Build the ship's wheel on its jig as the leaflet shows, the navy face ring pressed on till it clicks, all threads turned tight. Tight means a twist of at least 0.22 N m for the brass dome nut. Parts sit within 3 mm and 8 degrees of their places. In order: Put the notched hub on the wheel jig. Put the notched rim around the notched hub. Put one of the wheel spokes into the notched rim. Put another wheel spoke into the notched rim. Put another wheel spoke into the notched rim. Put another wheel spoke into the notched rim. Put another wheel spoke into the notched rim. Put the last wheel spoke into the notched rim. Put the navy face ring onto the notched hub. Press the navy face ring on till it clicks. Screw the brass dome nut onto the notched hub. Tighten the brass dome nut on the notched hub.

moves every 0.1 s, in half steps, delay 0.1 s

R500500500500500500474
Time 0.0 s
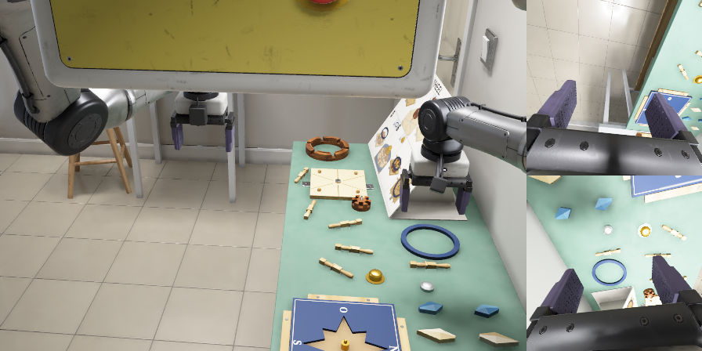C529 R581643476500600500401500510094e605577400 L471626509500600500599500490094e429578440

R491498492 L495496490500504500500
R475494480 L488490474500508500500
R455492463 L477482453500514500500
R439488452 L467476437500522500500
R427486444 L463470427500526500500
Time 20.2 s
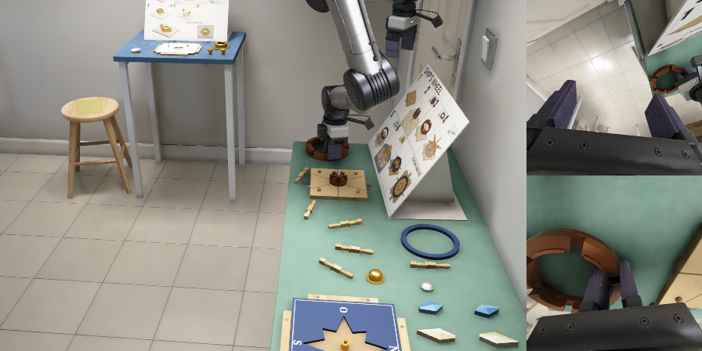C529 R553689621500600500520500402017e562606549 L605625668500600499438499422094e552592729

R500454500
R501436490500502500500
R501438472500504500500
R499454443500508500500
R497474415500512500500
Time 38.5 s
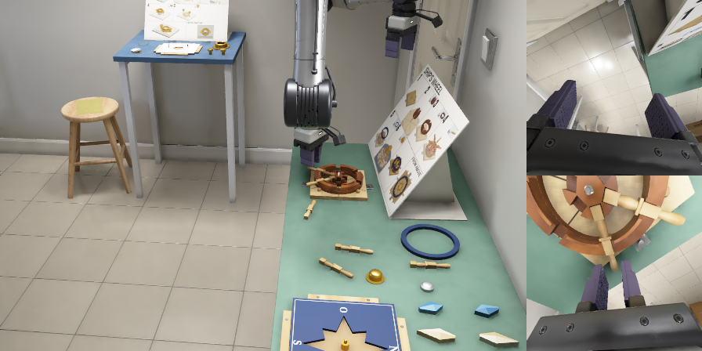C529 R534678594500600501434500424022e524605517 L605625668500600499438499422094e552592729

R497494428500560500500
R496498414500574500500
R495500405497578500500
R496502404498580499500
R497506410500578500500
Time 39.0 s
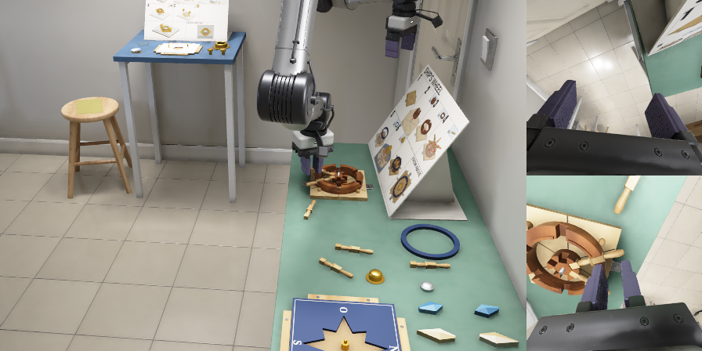C529 R533677571500600500402500482022e510595501 L605625668500600499438499422094e552592729

R497512415500572500500
R497514431498560499500
R497512449500544500500
R498508469500526500500
hold
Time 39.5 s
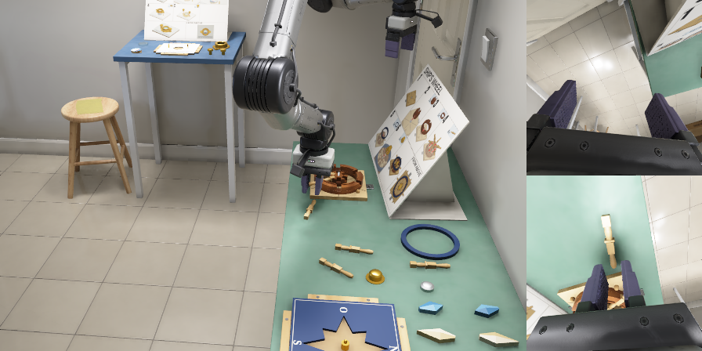C529 R532680554500600500405500532022e503587494 L605625668500600499438499422094e552592729

R500500497500502500500
R499500502
hold
R504512511500500500506
R510534528
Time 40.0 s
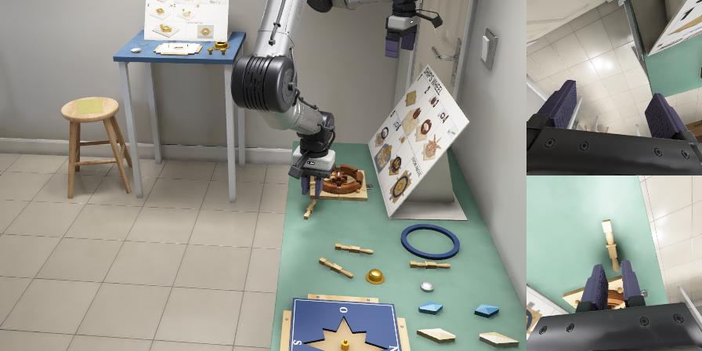C529 R533681554500600500406500533022e502588495 L605625668500600499438499422094e552592729

R512546532500502500500
R507544519
R502532501
R500520497
R500510500
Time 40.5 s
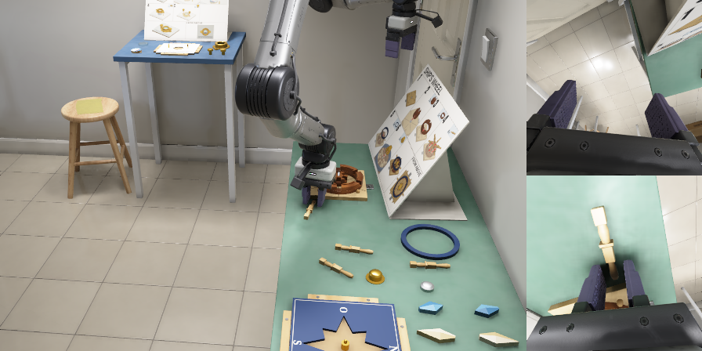C529 R534691558500600500406500534028e504594502 L605625668500600499438499422094e552592729

hold
hold
hold
R501500498498500499472
R500500500
hold
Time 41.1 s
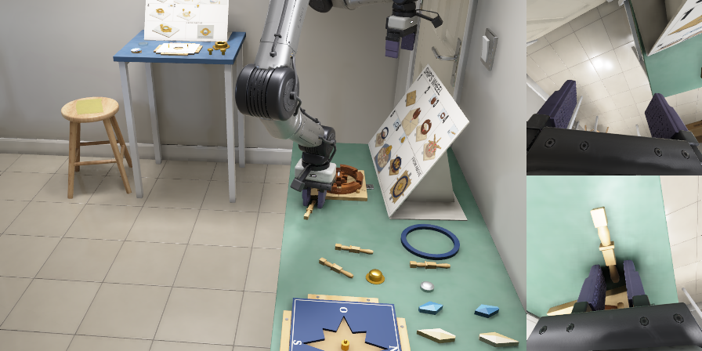C529 R534692559500600500406501534024e504594503 L605625668500600499438499422094e552592729

hold
hold
hold
hold
hold
R500482500
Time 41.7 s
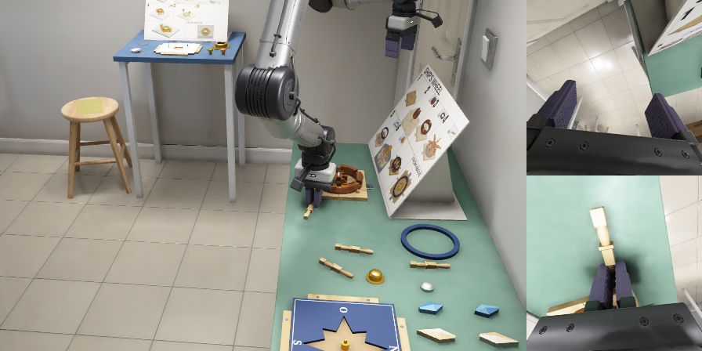C529 R534692559500600500406500534008e504594503 L605625668500600499438499422094e552592729

R500454500
R505438510500498500500
R513438527500496500500
R528452556502492501500
R541474584502486501500
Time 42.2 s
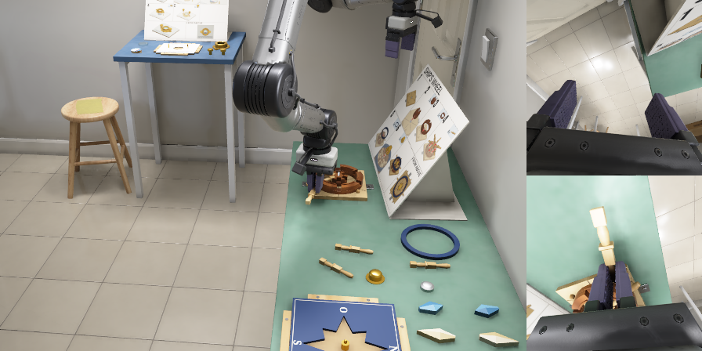C529 R536678563500600500405500531008e504593501 L605625668500600499438499422094e552592729

R549490599500482500500
R549500602500482500500
R546506596500482500500
R544510589500484500500
R538510575500486500500
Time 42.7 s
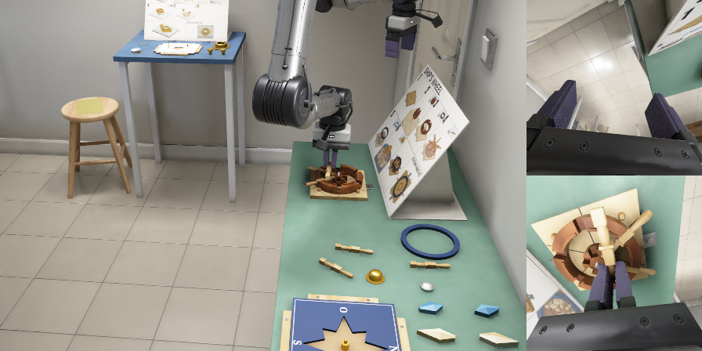C529 R549677589500600500401500515008e515606521 L605625668500600499438499422094e552592729

R526508555500490500500
R515506532500494500500
hold
hold
hold
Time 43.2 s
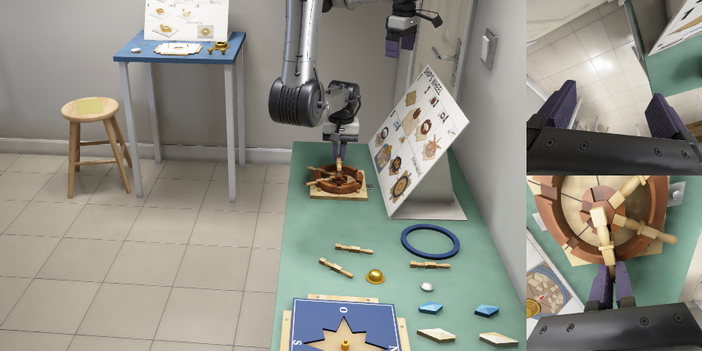C529 R554679599500600500400500509008e519609529 L605625668500600499438499422094e552592729

R500500500
R502502504
R503504521
R504506535501502498500
R503510530
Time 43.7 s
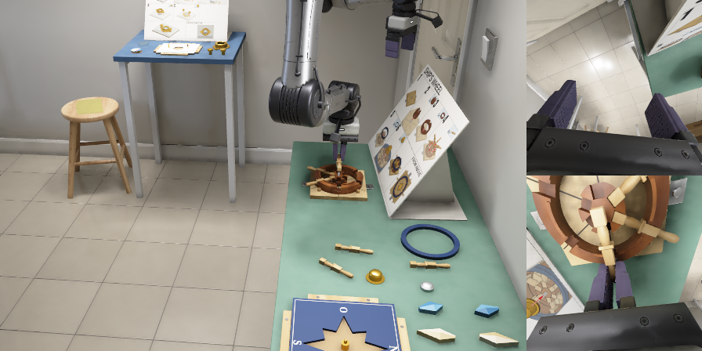C529 R555680602500600500400500509008e520610533 L605625668500600499438499422094e552592729

R501514508
R500516500
R500516500
R499514502
R498514499
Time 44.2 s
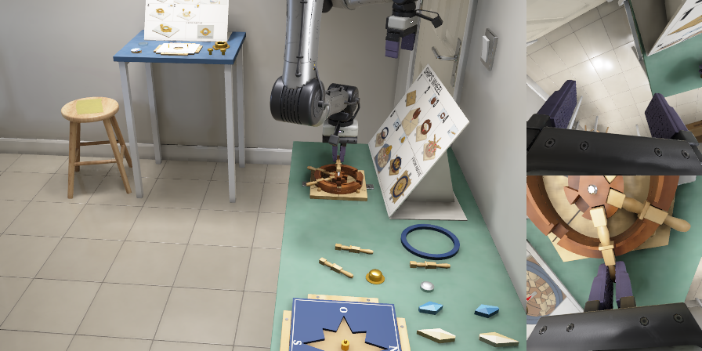C529 R555684605500600501400500510008e521611535 L605625668500600499438499422094e552592729

R501514498
R500510500
R500504500
hold
hold
R500500500500500500514
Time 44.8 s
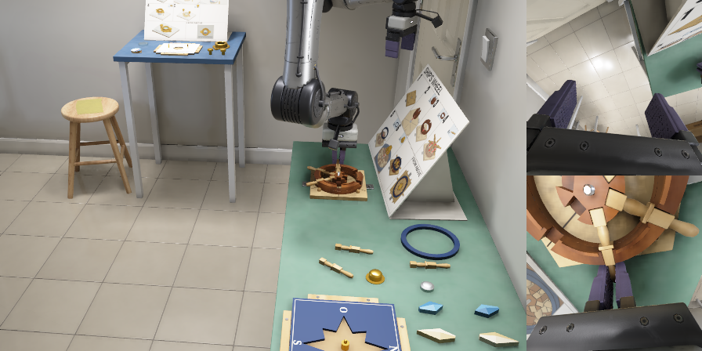C529 R555686604500600500400500510008e521611535 L605625668500600499438499422094e552592729

hold
hold
hold
hold
hold
R500484500
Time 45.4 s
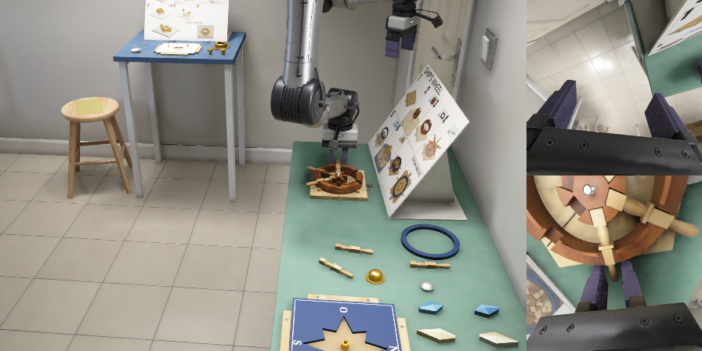C529 R555686604500600500400500510022e521611535 L605625668500600499438499422094e552592729

R500454500
R503450481500506500500
R511474448500518500500
R517494419500530500500
R523498403500538500500
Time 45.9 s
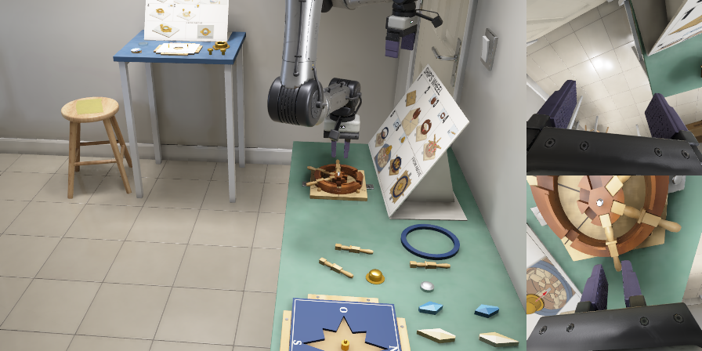C529 R556678597501600501402500519022e517608526 L605625668500600499438499422094e552592729

R524498396500540500500
R527498396500540500500
R528498395499540502500
R530496396500538500500
R530498396500538500500
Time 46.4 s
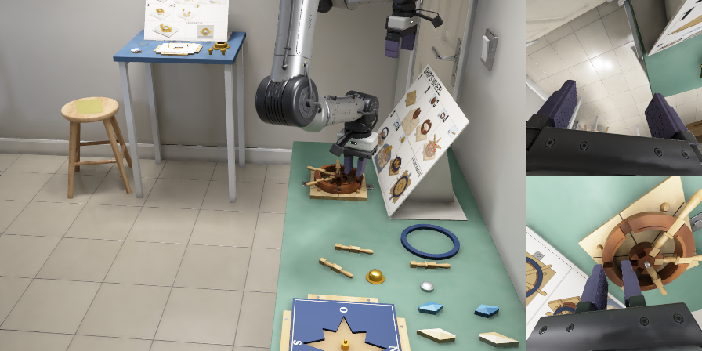C529 R564677569500600500416500554022e513600510 L605625668500600499438499422094e552592729

R530498396500540500500
R533498399500540500500
R534498400500540500500
R537500400500540500500
R542500401500540500500
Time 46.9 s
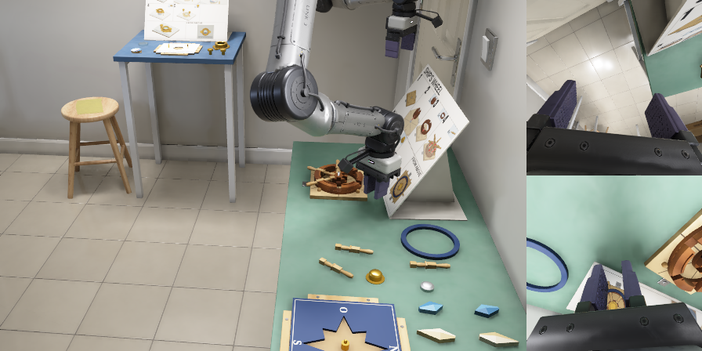C529 R572677540500600501442499582022e512593498 L605625668500600499438499422094e552592729

R546498402497540500500
R550498403498538499500
R549502405500538500500
R549506405500540500500
R549508410500538500500
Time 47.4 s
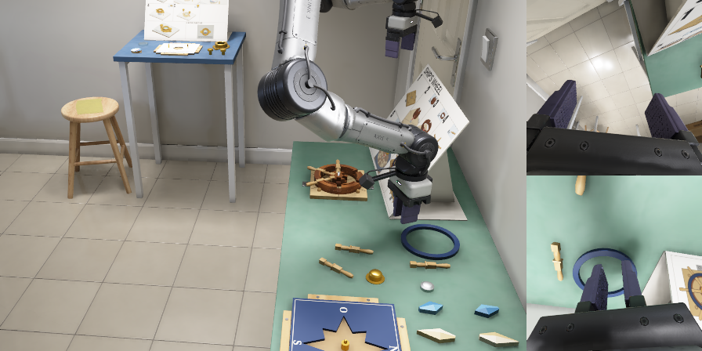C529 R585677513500600500477500597022e517590494 L605625668500600499438499422094e552592729

R544512416500536500500
R538514429500530500500
R526512449497522500500
R516508469497514500500
hold
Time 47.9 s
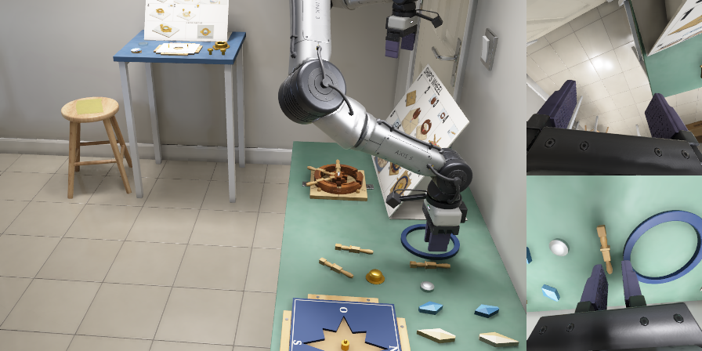C529 R595680494500600500505500600022e525592495 L605625668500600499438499422094e552592729

hold
hold
hold
R520518496500502500500
R538534493
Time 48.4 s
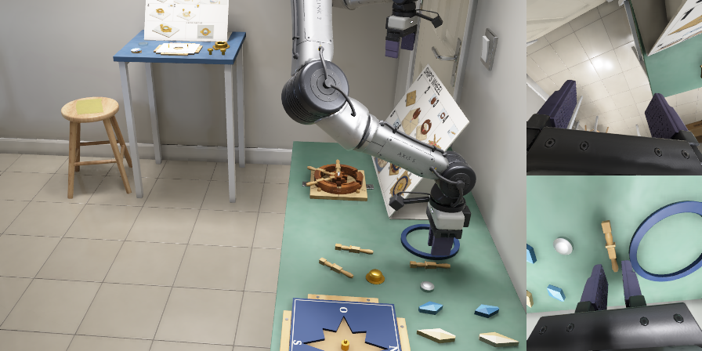C529 R597682493500600500507500600022e527593496 L605625668500600499438499422094e552592729

R531534498
R510530501
R497526500
R499522502
R501516498
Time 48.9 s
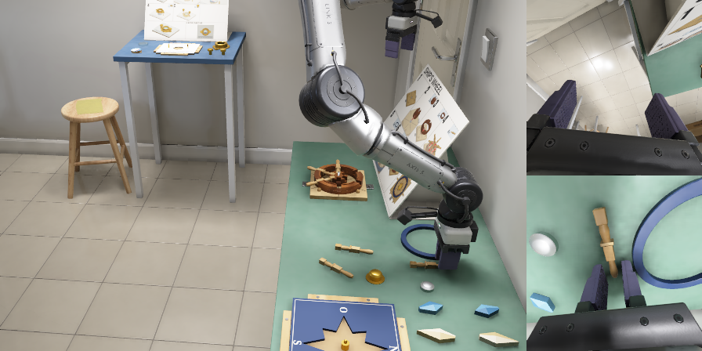C529 R601690493500600500507500600022e535596501 L605625668500600499438499422094e552592729

R501512498
R500506500
hold
hold
hold
R500500500500500500478
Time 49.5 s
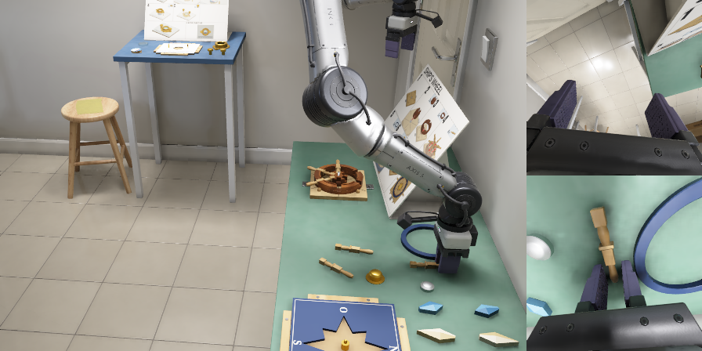C529 R601692493500600500507500600022e536597502 L605625668500600499438499422094e552592729

hold
hold
hold
hold
hold
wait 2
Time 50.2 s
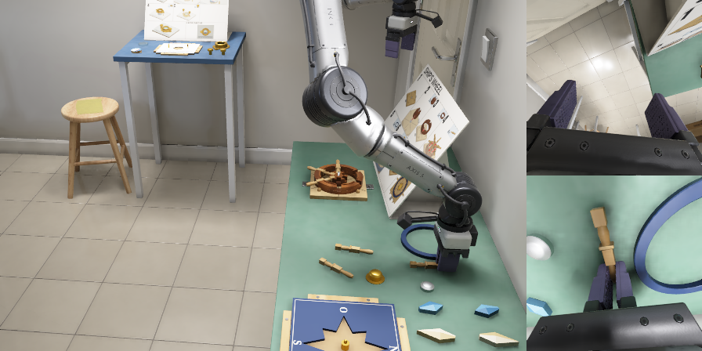C529 R601692493500600500507500600008e536597502 L605625668500600499438499422094e552592729

R500484500
R500454500
R492436506500504500500
R483438522500512500500
R468454546502524501500
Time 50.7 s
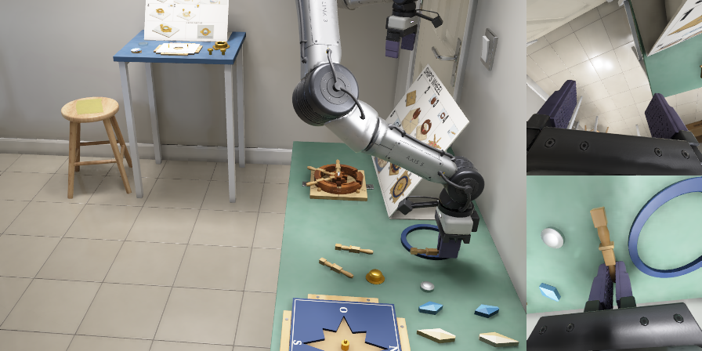C529 R599680495500600499511501599008e528593496 L605625668500600499438499422094e552592729

R452474570502542501500
R443490583500552500500
R441498589500554500500
R439500588500556500500
R441502586500556500500
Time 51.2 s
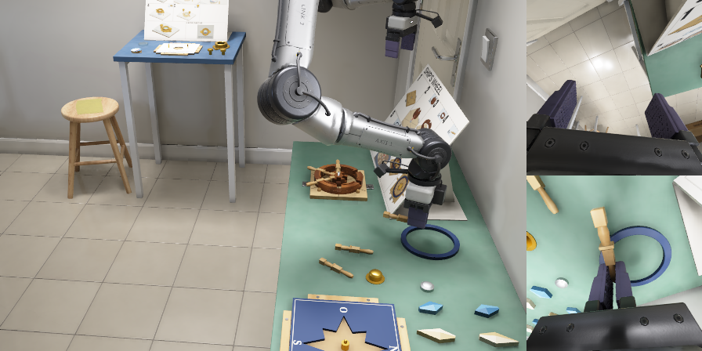C529 R584676517500600500554500584008e510597505 L605625668500600499438499422094e552592729

R441502586500554500500
R442500587500554500500
R441500586500556500500e436514579
R441502586500556500500
R442504585500554500500
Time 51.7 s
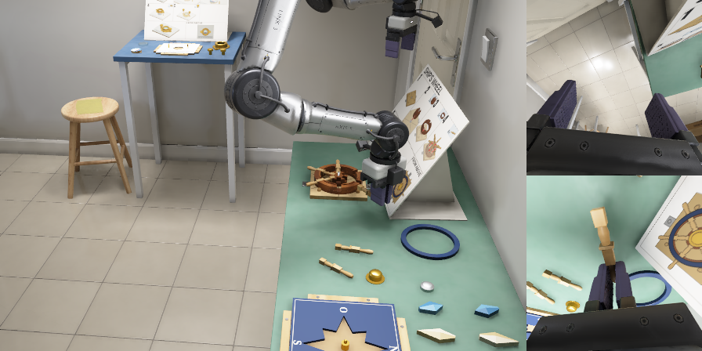C529 R568676540500600500589500545008e492602527 L605625668500600499438499422094e552592729

R443504586500554500500
R444506582500552500500
R446510577500548500500
R456510565500540500500
R469510547500530500500
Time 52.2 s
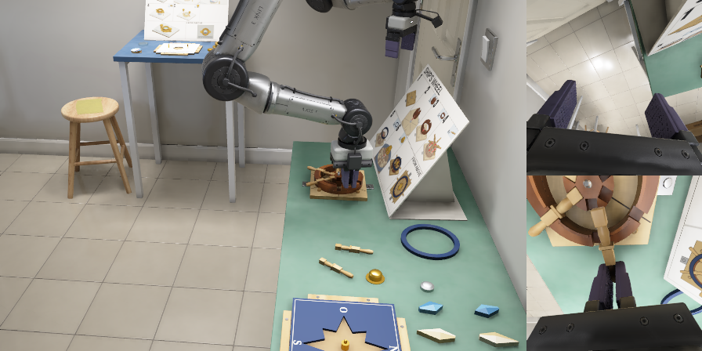C529 R554678562500600500600500499008e479600554 L605625668500600499438499422094e552592729

R482508527500518500500
R491504511500508500500
hold
hold
hold
R498504477500498500500e501502477
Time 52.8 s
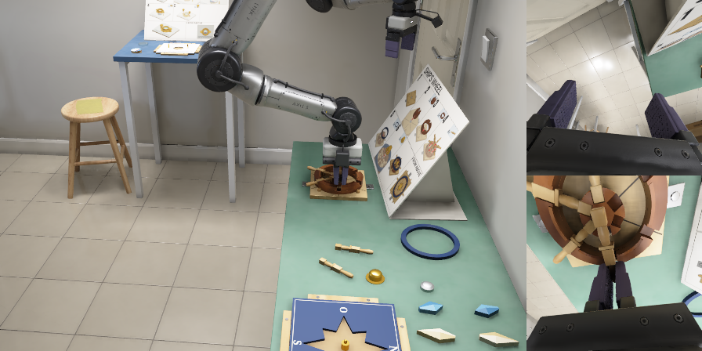C529 R551679566500600500600500491008e477599560 L605625668500600499438499422094e552592729

R497508460497498500500e501502466
R498510466497498500500
R498514490
R500516503
R502516501
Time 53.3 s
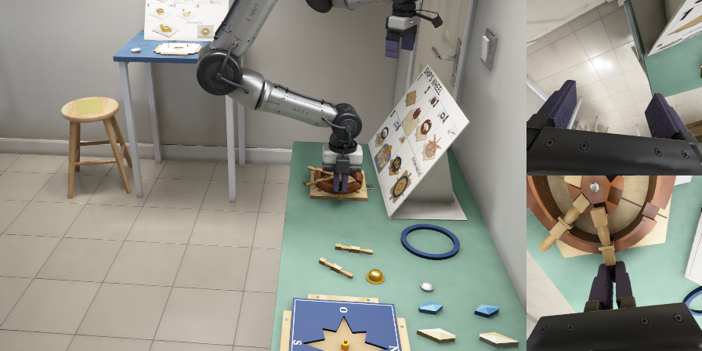C529 R550682560500600499600500492008e478599555 L605625668500600499438499422094e552592729

R501516498
R500514500
R499512502
R500510500
hold
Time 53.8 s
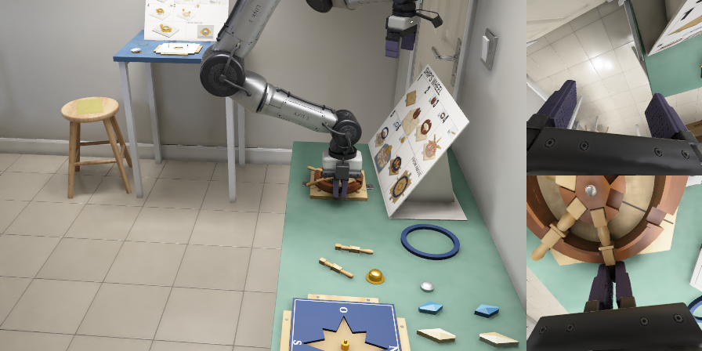C529 R551686560500600499600500492008e479600555 L605625668500600499438499422094e552592729

hold
hold
R500500500500500500514
hold
hold
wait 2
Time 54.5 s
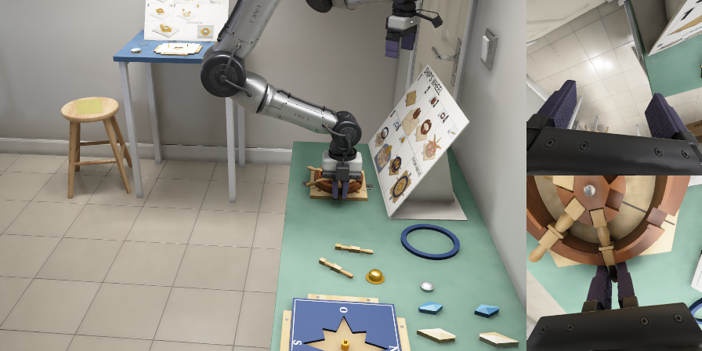C529 R551686560500600499600500492021e479600555 L605625668500600499438499422094e552592729

hold
R500496500
R500470500
R498446493500498500500
R495458463500488500500
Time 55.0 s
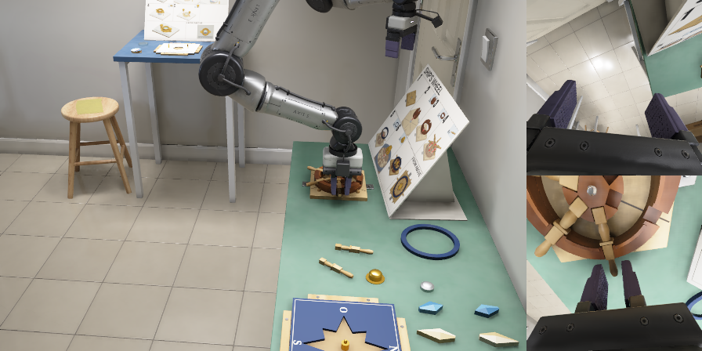C529 R551680560500600499600500493022e477599555 L605625668500600499438499422094e552592729

R494484431500476500500e492490424
R491496407500466500500e497486397
R490498396500462500500e501478387
R489498394502460501500
R490496393502460501500
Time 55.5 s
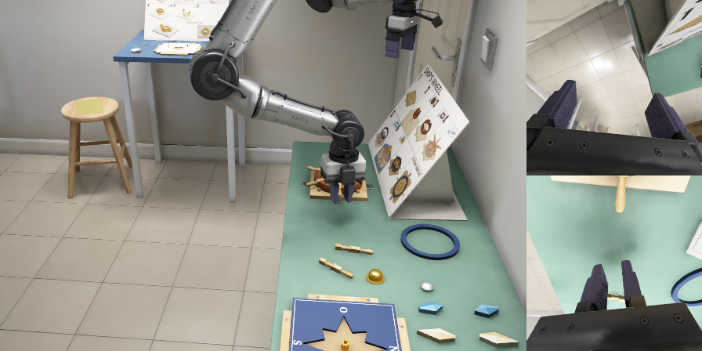C529 R548678535500600499597500524022e476594528 L605625668500600499438499422094e552592729

R491496391500460500500
R489498392500460500500
R489500392500460500500
R490502393500462500500
R492508400500464500500
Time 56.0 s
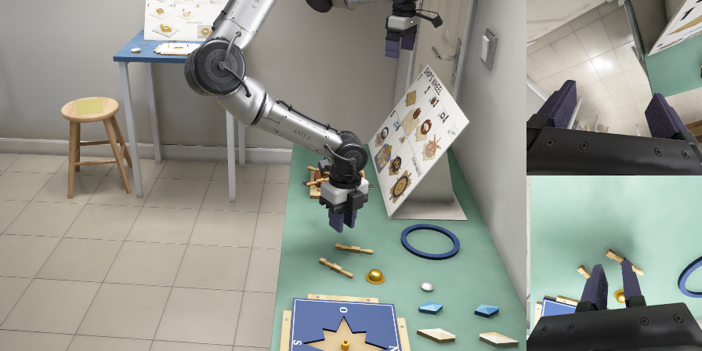C529 R545677505500600499581500558022e480581502 L605625668500600499438499422094e552592729

R493512411500466500500
R493512432502474501500
R495512454500482500500
R497508476
R498502493500498500500
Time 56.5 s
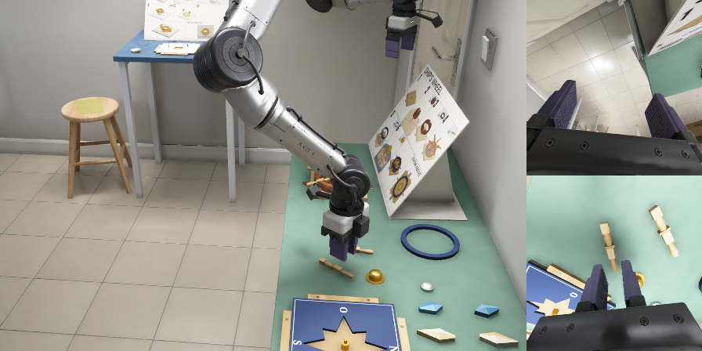C529 R543680489500600500567500574022e486576491 L605625668500600499438499422094e552592729

hold
hold
R515524489500500500506
R527544476
R524546481
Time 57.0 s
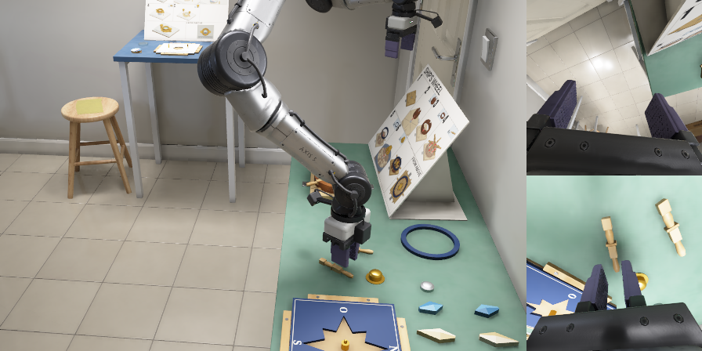C529 R546685486500600500567500574022e490579492 L605625668500600499438499422094e552592729

R508538494
R497526500
R499516502
R501506498500502500500
hold
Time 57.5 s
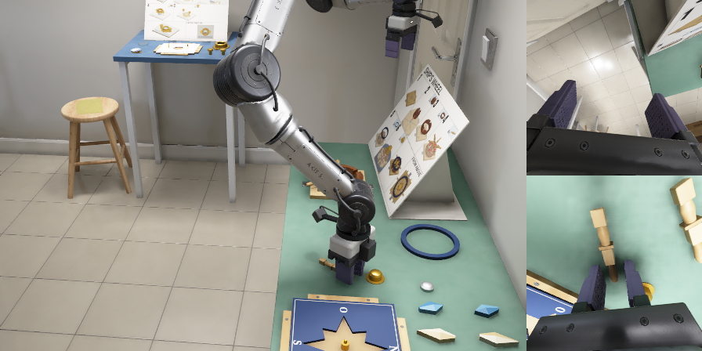C529 R547692485500600500567500574028e494584495 L605625668500600499438499422094e552592729

R498500499500500500500
hold
hold
hold
R500500500500500500472
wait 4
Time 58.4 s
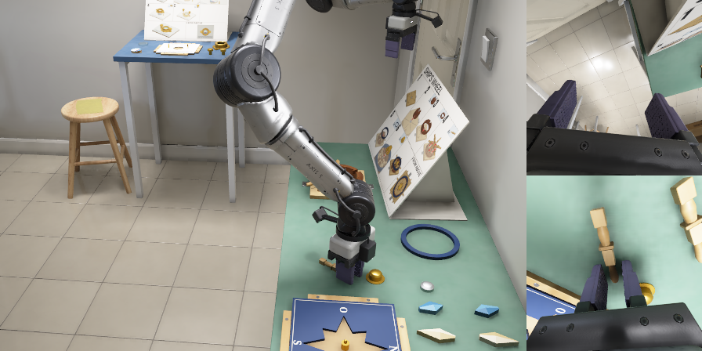C529 R547692485500600500567500574014e494584495 L605625668500600499438499422094e552592729

hold
hold
hold
R500482500
R500452500
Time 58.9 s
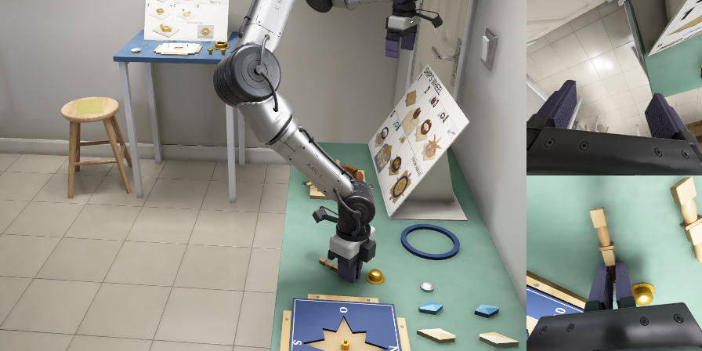C529 R547690485500600500567500574008e493583494 L605625668500600499438499422094e552592729

R502436510e478456470
R506440529
R514454557502498501500
R517474584502496501500
R521488601500496500500
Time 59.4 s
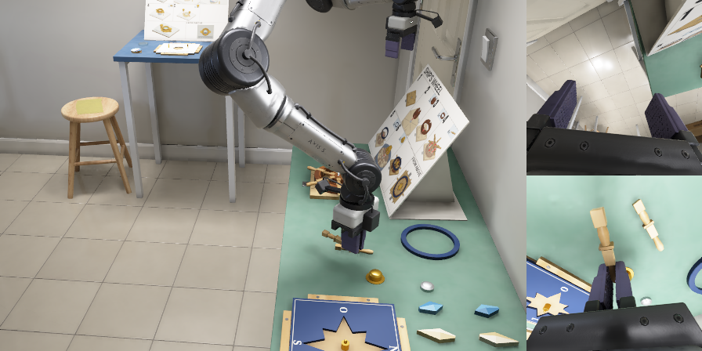C529 R550676497500600500566500575008e488577492 L605625668500600499438499422094e552592729

R521496606500496500500
R523500605500496500500
R522502602500496500500
R524500603501496498500
R523500605501496498500
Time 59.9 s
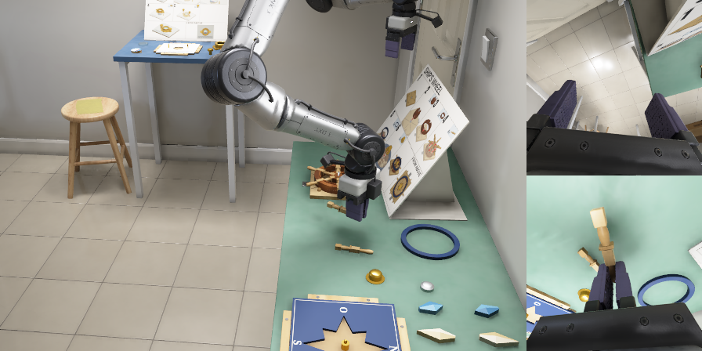C529 R556676525500600500563500578008e488589505 L605625668500600499438499422094e552592729

R521500603500496500500
R521500603500496500500
R522502602500496500500
R522504602500496500500
R522506599500496500500e527536561
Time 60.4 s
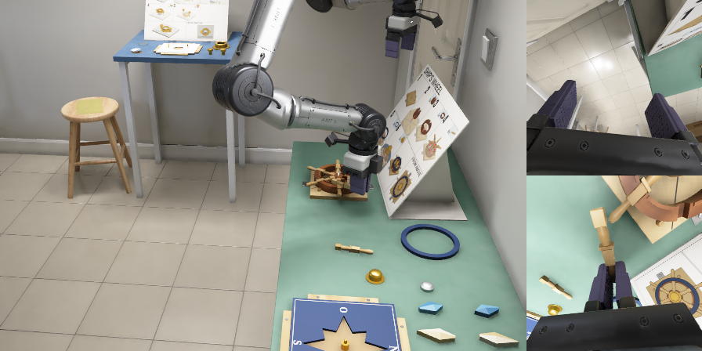C529 R562676554500600500560500580008e492601523 L605625668500600499438499422094e552592729

R520510592500496500500
R516510575
R511510557503498500500
R505508534
R502502513500498500500
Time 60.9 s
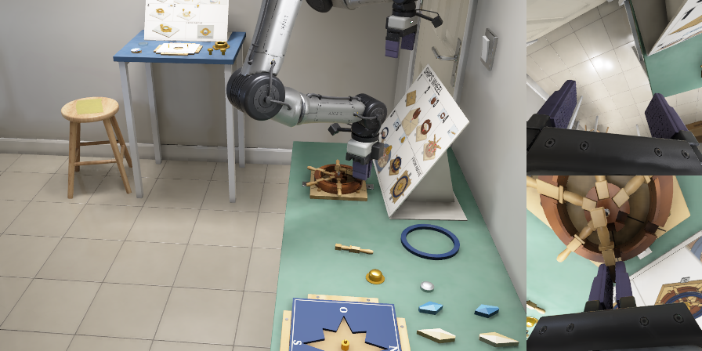C529 R566679572500600500558499581008e498607535 L605625668500600499438499422094e552592729

R502500501
hold
hold
R516504488498500499500
R531508477
R527510481
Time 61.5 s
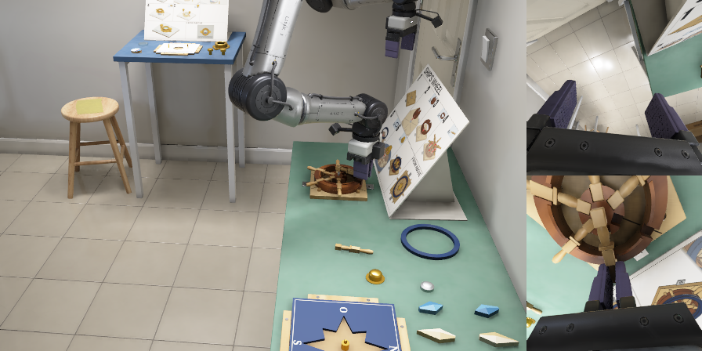C529 R569680571501600500558500582008e501607534 L605625668500600499438499422094e552592729

R510514495
R497516503
R499516502
R501514498
R501514498
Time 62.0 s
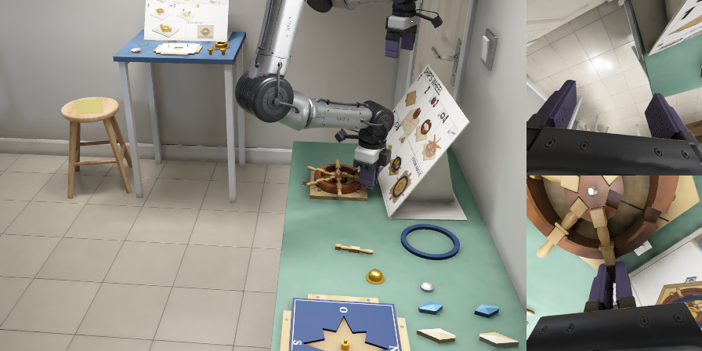C529 R571684569501600500558500582008e503608535 L605625668500600499438499422094e552592729

R500512500
R500510500
hold
hold
hold
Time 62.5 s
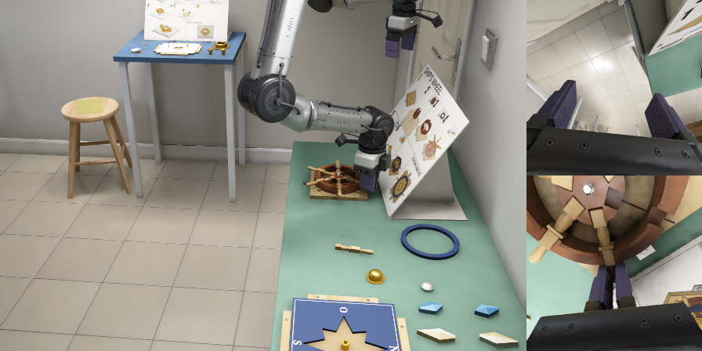C529 R571686569501600500558500582008e503608536 L605625668500600499438499422094e552592729

R500500500500498500514
hold
hold
hold
hold
hold
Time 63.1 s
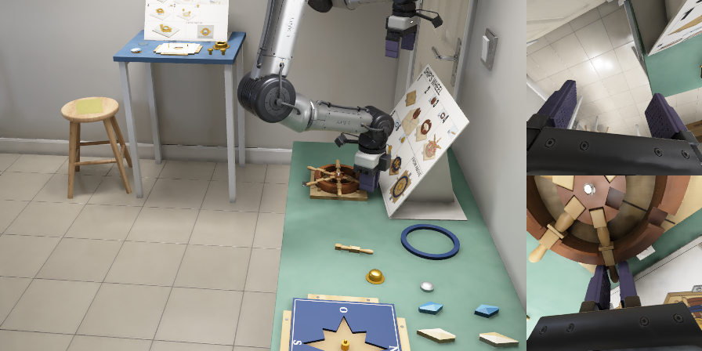C529 R571686569501600500557500582022e503608535 L605625668500600499438499422094e552592729

R500484500
R500454500
R496450483500498500500
R489472455500494500500
R483492429499490502500e487476436
